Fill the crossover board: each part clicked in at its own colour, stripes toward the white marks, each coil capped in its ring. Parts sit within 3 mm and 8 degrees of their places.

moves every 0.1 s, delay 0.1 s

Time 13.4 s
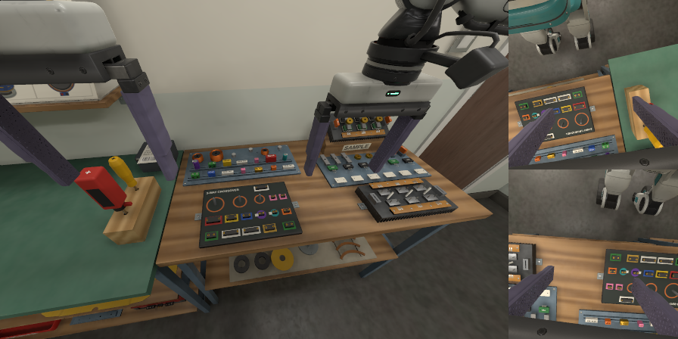C543 R544562315500600500400500492128e610507282 L453545293500600500400500492128e388498262 E496544

hold
B500500498
B500500493
B500500486
B500500479
B500500472
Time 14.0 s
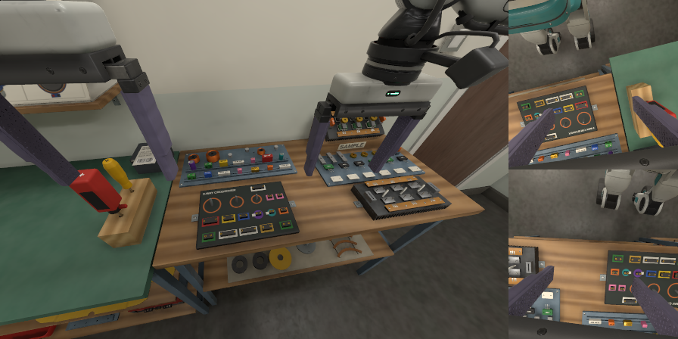C543 R544562315500600500400500492128e610507283 L453545293500600500400500492128e387498261 E496544

R501500500 B500500465
L501500500 B500500458
B500500452
B500500447
B500500442
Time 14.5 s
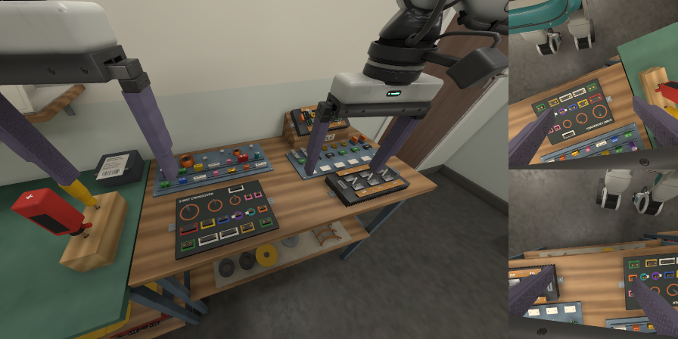C543 R544562315500600500400500492128e611507282 L453545293500600500400500492128e388498262 E496544

B500500437
R501500499 B500500433
B500500429
B500500425
B500500422
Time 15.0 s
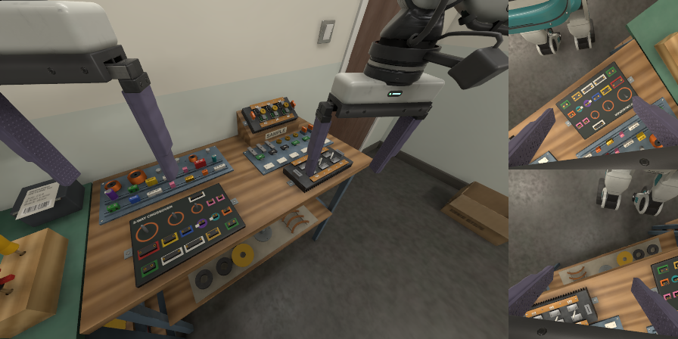C543 R545562315500600500400500492128e609507285 L453545293500600500400500492128e387498259 E496544

L501500501 B500500421
B500500419
L500500500 B500500418
B500500418
B500500418
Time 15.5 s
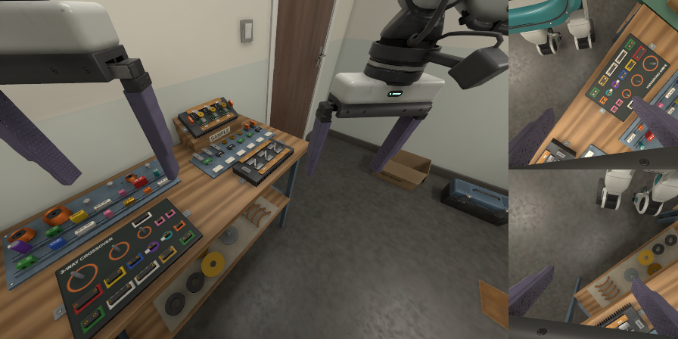C543 R545562315500600500400500492128e611507281 L453545294500600500400500492128e388498262 E496544

B500500418
B500500420
B500500423
B500500425
B500500428
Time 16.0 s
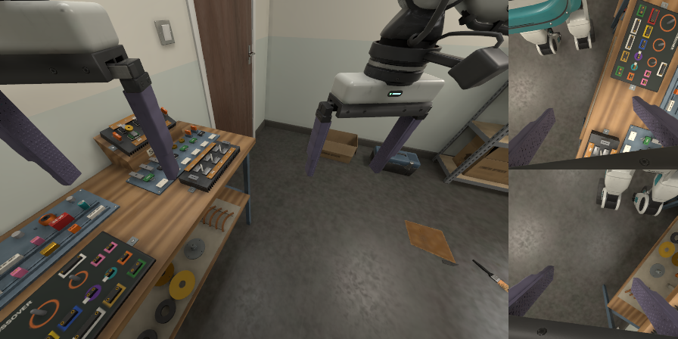C543 R545562315500600500400500492128e611507281 L453545294500600500400500492128e388498262 E496544

B500500432
B500500437
B500500441
B500500446
B500500452
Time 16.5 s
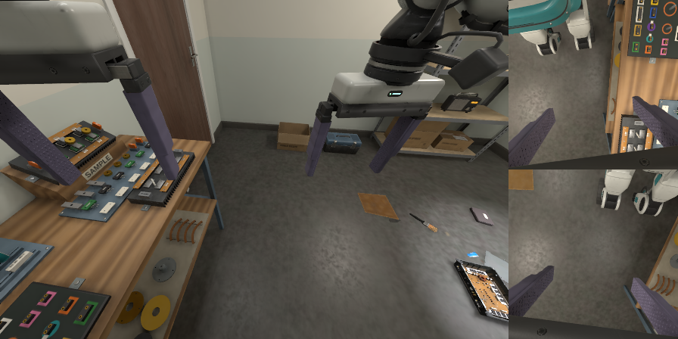C543 R545562315500600500400500492128e611507281 L453545294500600500400500492128e388498262 E496544

R499500500 B500500458
L499500499 B500500464
B500500471
B500500478
B500500485
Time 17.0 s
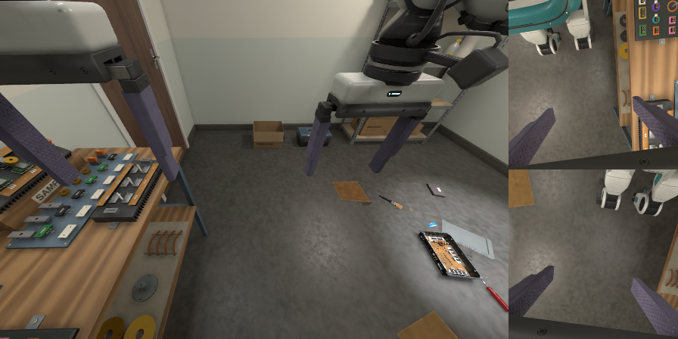C543 R544562315500600500400500492128e610507282 L453545293500600500400500492128e387498261 E496544

R499500501 L499500500 B500500491
B503500497
B511500500
B524500501
B537500500
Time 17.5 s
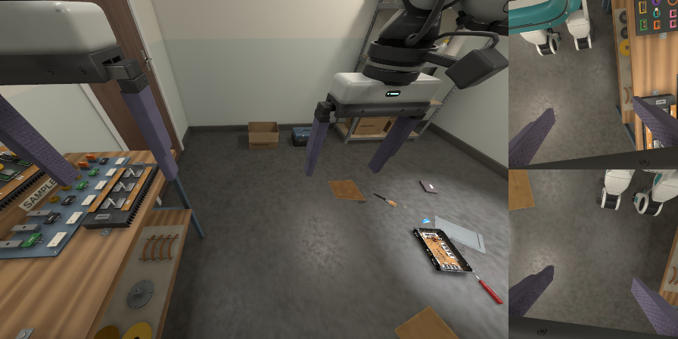C543 R544562316500600500400500492128e610507281 L453545293500600500400500492128e388498261 E496544

B548500500
B555500500
B560500500
B561500500
B559500500
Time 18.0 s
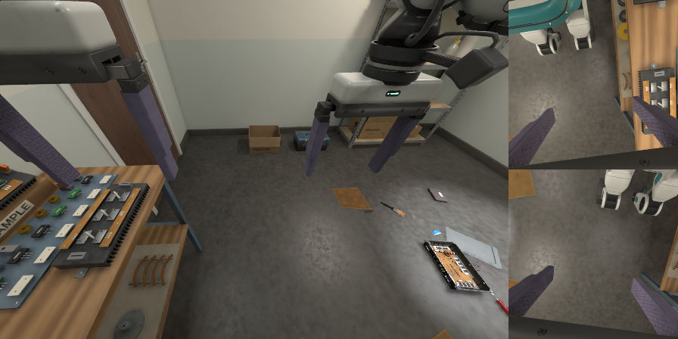C543 R544562315500600500400500492128e611507278 L453545293500600500400500492128e388498258 E496544

B553500500
B545500500
B534500500
B522500500
B509500500
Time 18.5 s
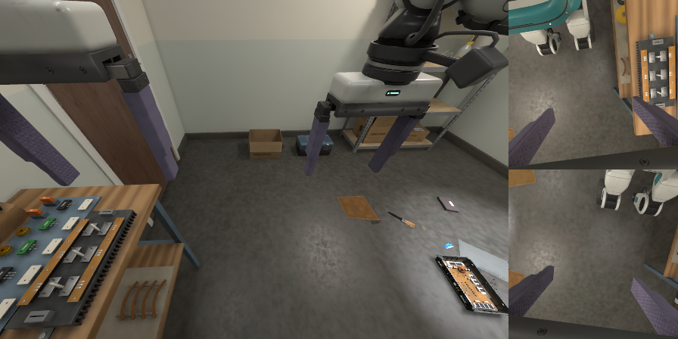C543 R544562315500600500400500492128e610507281 L453545293500600500400500492128e388498261 E496544

B501500503
B499500510
B500500519
B500500527
B500500534
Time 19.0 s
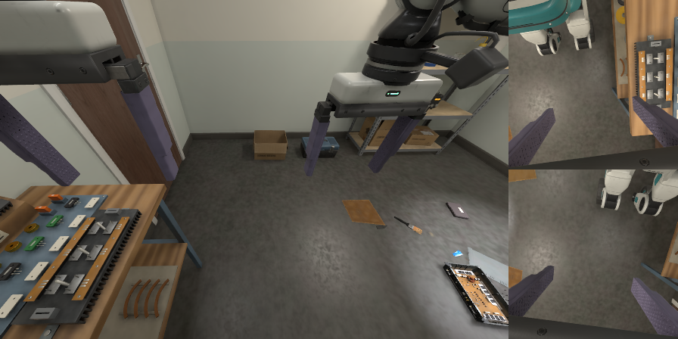C543 R544562315500600500400500492128e610507281 L453545293500600500400500492128e388498262 E496544

B500500542
R499500500 B501500549
L499500500 B501500555
B500500560
B500500565
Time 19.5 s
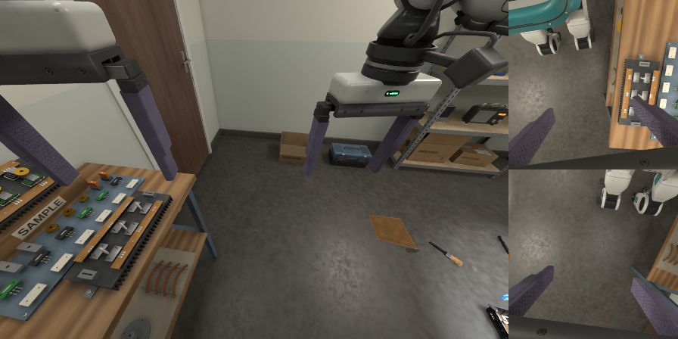C543 R544562315500600500400500492128e610507282 L453545293500600500400500492128e388498262 E496544

B500500570
B500500574
R499500500 B500500577
L499500499 B500500579
B500500581
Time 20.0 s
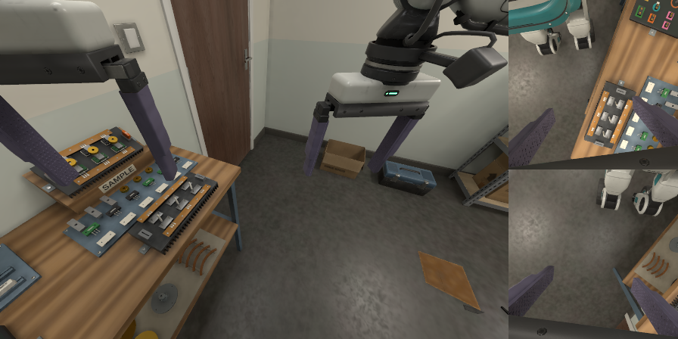C543 R544562315500600500400500492128e612507279 L453545293500600500400500492128e389498265 E496544

L500500500 B500500581
B500500581
B500500580
B500500579
B500500576
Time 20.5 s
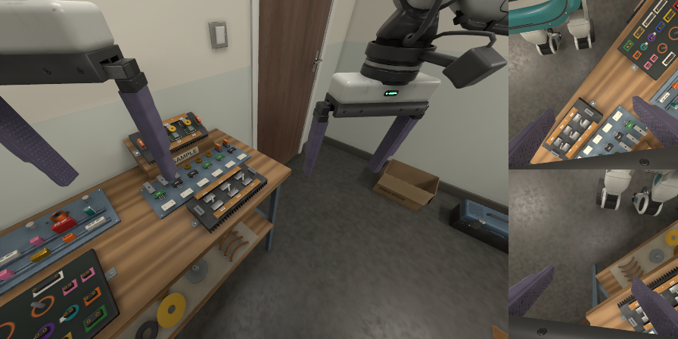C543 R544562315500600500400500492128e612507279 L452545293500600500400500492128e389498265 E496544

B500500572
B500500568
B500500564
B500500559
B500500552
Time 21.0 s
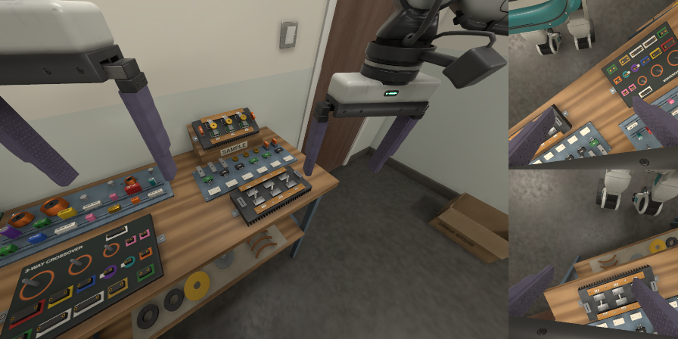C543 R544562315500600500400500492128e611507280 L452545293500600500400500492128e389498264 E496544

R501500500 B500500546
L501500500 B500500539
B500500531
B500500524
R501500500 B500500516
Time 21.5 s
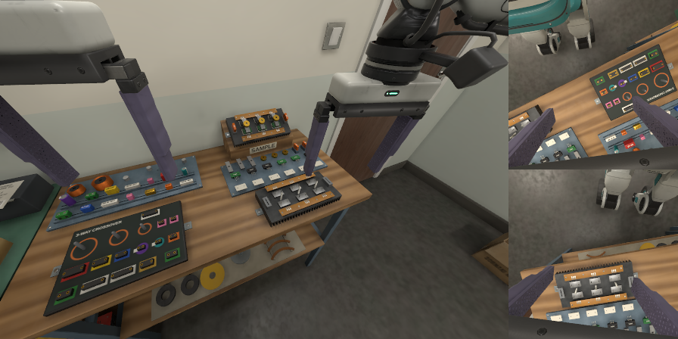C543 R544562315500600500400500492128e611507281 L453545293500600500400500492128e388498263 E496544

L501500501 B500500508
hold
hold
hold
hold
E503500
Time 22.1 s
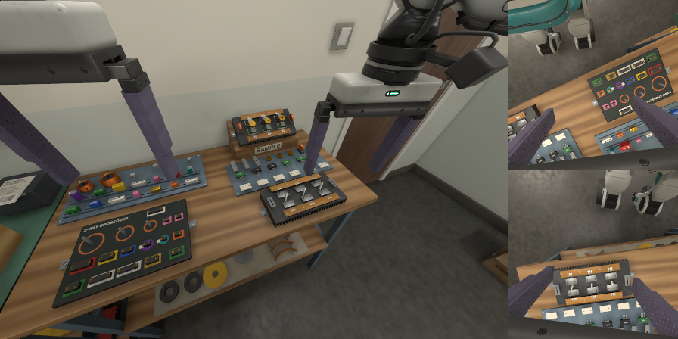C543 R544562315500600500400500492128e610507282 L453545293500600500400500492128e388498262 E496544

E521498
E551496
E585493
E611491
E623490
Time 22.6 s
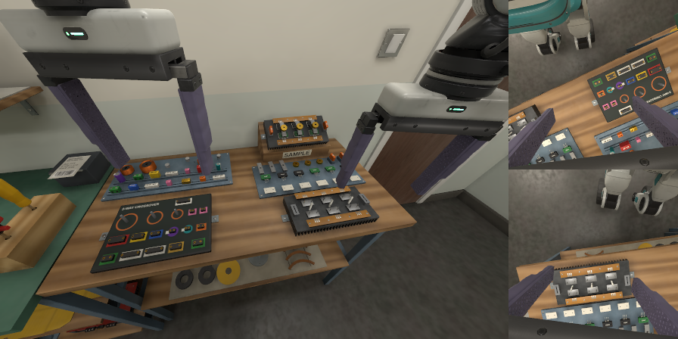C542 R563562302500600500401500516128e619507254 L469545303500600500401500516128e398498288 E510542

E617491
E594493
E560495
hold
hold
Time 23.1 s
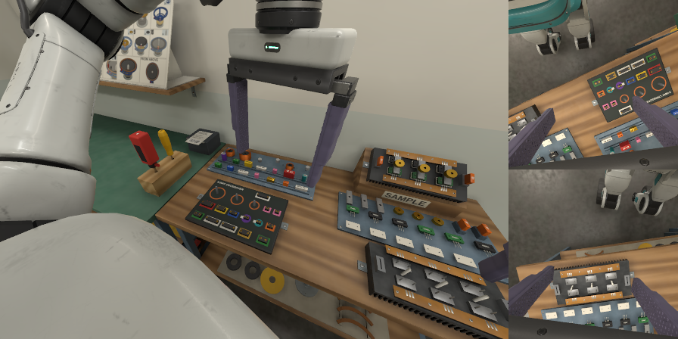C540 R590563260500600500423500564128e614508190 L510546308500600500423500564128e441499331 E540540

hold
hold
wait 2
L497500511500500500460
L495500523500501500460
L492501535500508500460
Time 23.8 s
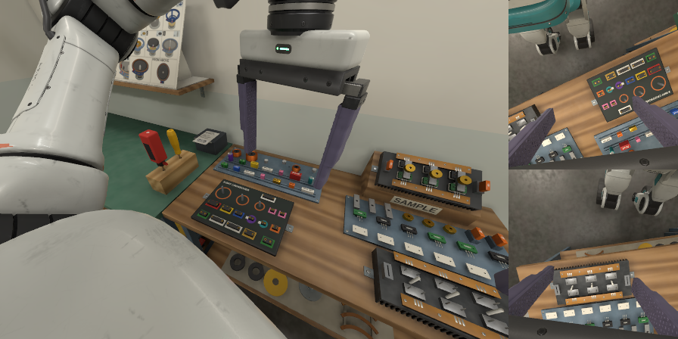C540 R591563259500600500424500565128e613508188 L510546311500600500424500565128e441501333 E541540

L490502543500515500500e487515506
L489504548500518500500e484509502
L488506550501519500460e486509501
L488508551501519500460e488508501
L488511551501518500460e491507501
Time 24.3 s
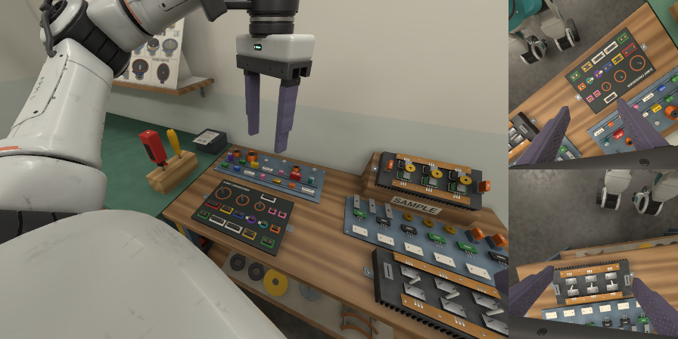C540 R591563259500600500424500565128e614508188 L504548336500600499447501585056e433507335 E541540

L489513550501518500478e493509502
L489517549501519500500e497512504
L490521548502519500500
L490526546502519500500
L491532542501518500500
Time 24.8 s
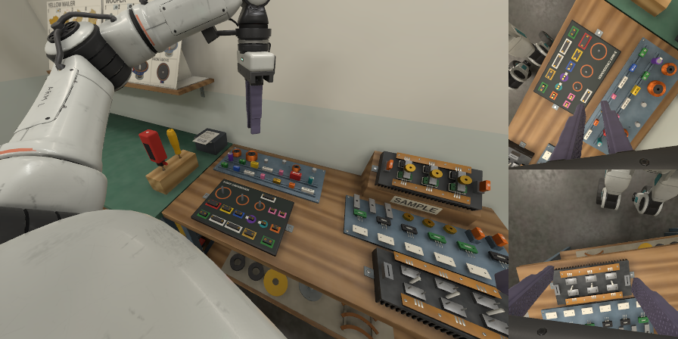C540 R591563259500600500424500565128e614508188 L497557363500600499479501598026e432514337 E541540

L492537538501518500500
L494541532501519499500
L495545526501519499500e498515504
L497549519501519500500e498515503
L498550513501519500500e499520504
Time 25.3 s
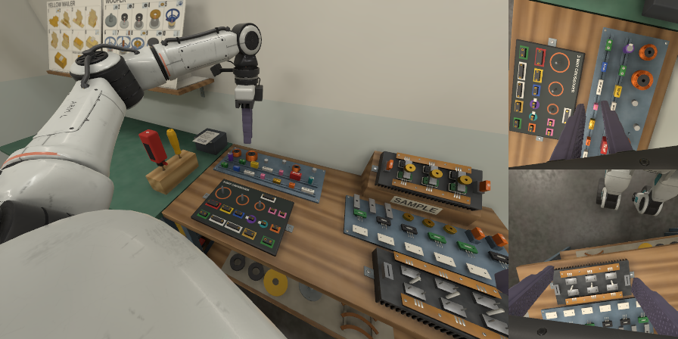C540 R591563259500600500424500565128e614508188 L493577379500600499511501599026e432522339 E541540

L499547508501518499500e497520503
L499541504501517499500
L500531500501511500500
L501521500
L501511500
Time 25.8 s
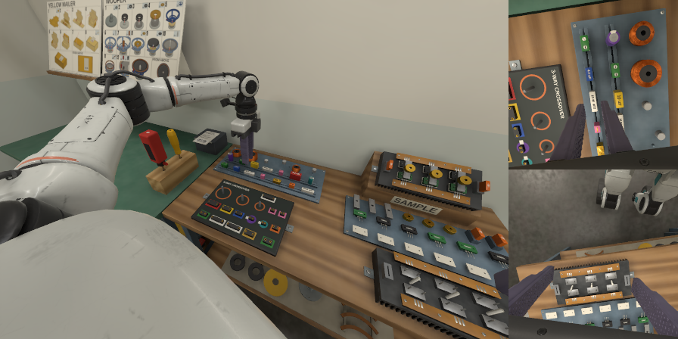C540 R591563259500600500424500565128e614508188 L493602383500600500541500591026e431531341 E541540

hold
hold
hold
hold
L502510499
L504521497
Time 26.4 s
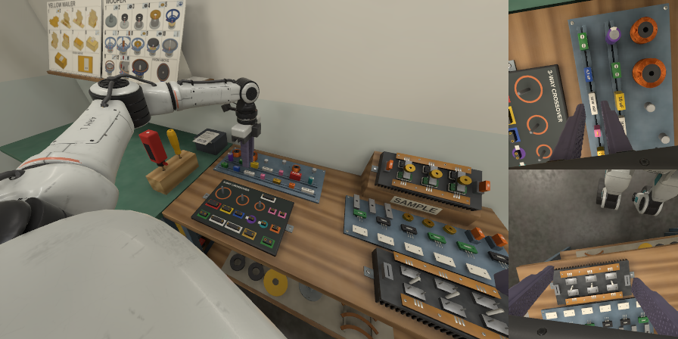C540 R591563259500600500424500565128e614508188 L493604383500600500541500591026e431532341 E541540

L502524497
L501521499
L500516500
L500511500
L500506500
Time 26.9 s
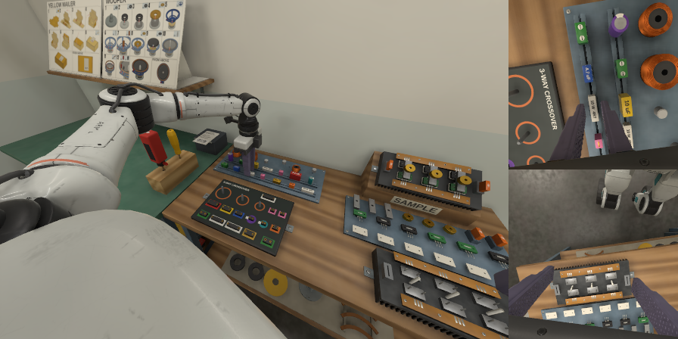C540 R591563259500600500424500565128e614508188 L494615383500600500541500591026e432536341 E541540

hold
hold
L500500500500499500474
hold
hold
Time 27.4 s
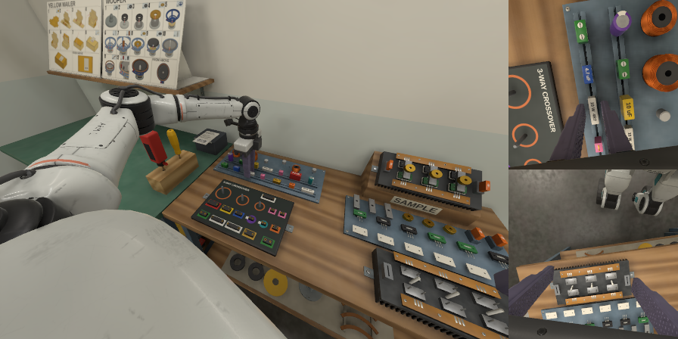C540 R591563259500600500424500565128e614508188 L494616383500600500540500592024e432536341 E541540

hold
hold
hold
L500488500
L499479497e495491498
L492483482e482490494
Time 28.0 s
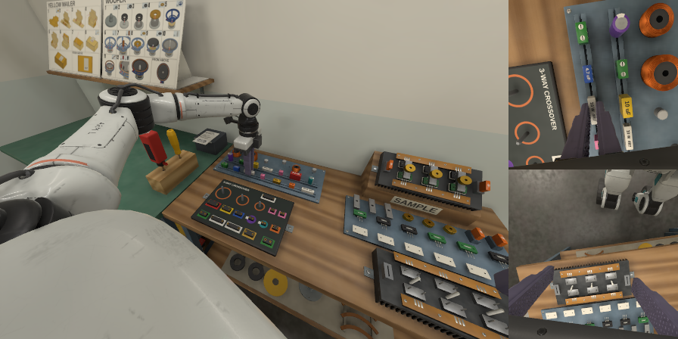C540 R591563259500600500424500565128e614508188 L494613382500600500540500592010e432536341 E541540

L483494464
L479500454
L478500451
L478500450
L477500449
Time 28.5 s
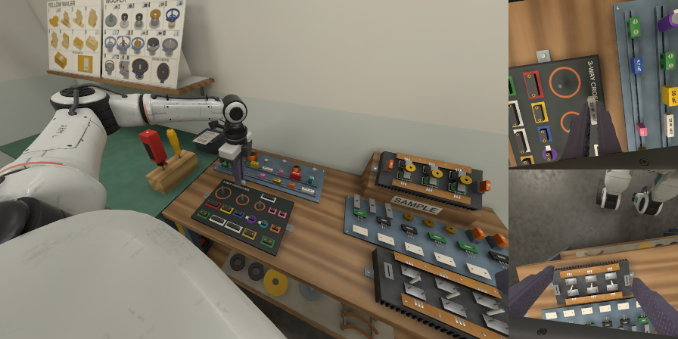C540 R591563259500600500424500565128e614508188 L483610358500600501540499592010e412535333 E541540

L477500449
L478500450
L480501455
L483501461
L488505473
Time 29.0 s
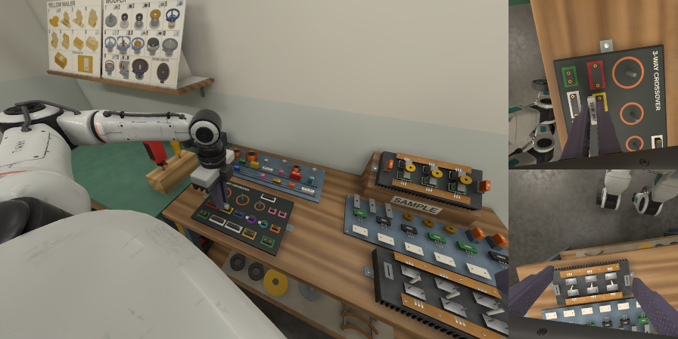C540 R591563259500600500424500565128e614508188 L473610335500600501540499592010e400539324 E541540

L493508485
L497506494499501500500
hold
hold
hold
L500502501
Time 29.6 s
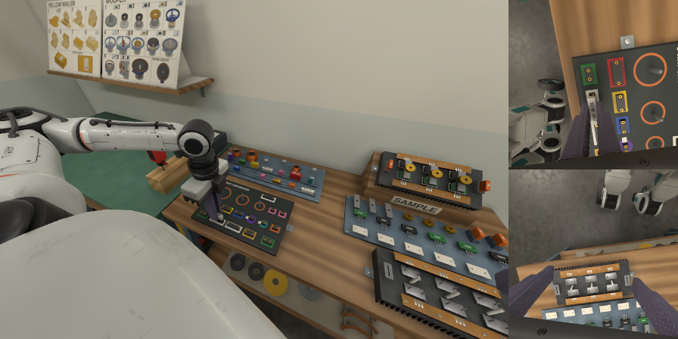C540 R591563259500600500424500565128e614508188 L470612329500600500541500591010e396540321 E541540

L500505501
L500506501
L500506501
L500508500
L500511500
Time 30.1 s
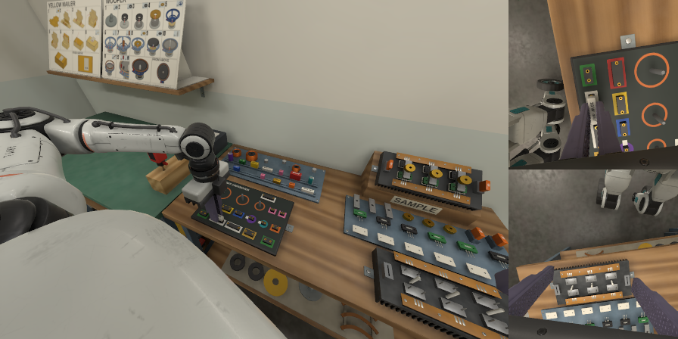C540 R591563259500600500424500565128e614508188 L470614329500600500541500591010e396540321 E541540

L500514500
L500513500
L500514500
hold
L500507500
L499500500
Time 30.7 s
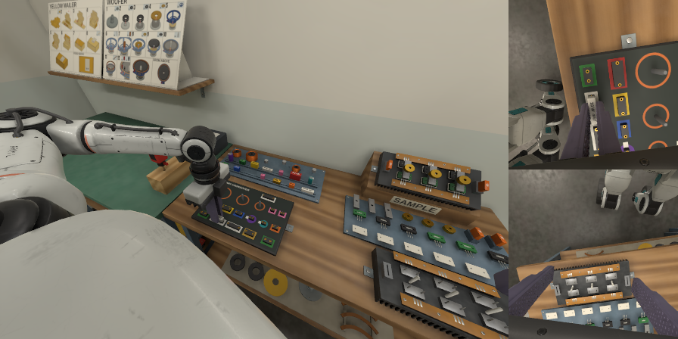C539 R591563259500600500424500565128e614509189 L470616330500600500541500591010e396541322 E541540

L500498500
hold
hold
hold
L500498500500500500510
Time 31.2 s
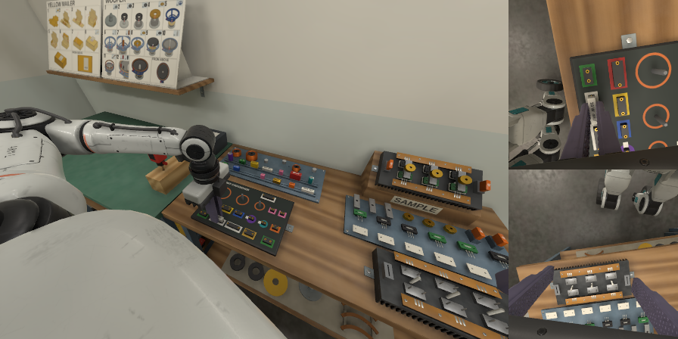C540 R591563259500600500424500565128e613508188 L470615329500600500541500591010e396540321 E541540

hold
hold
hold
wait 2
L500499500
L500489501
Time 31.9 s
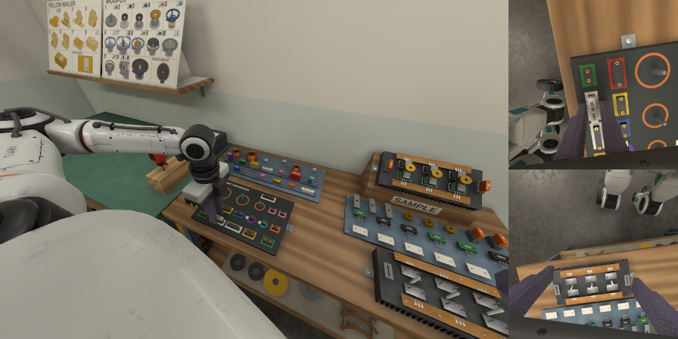C540 R591563259500600500424500565128e614508188 L470615329500600500541500591020e396540321 E541540

L500478504
L502472514
L505470527500500500506
L507478539
L509487548e517491514
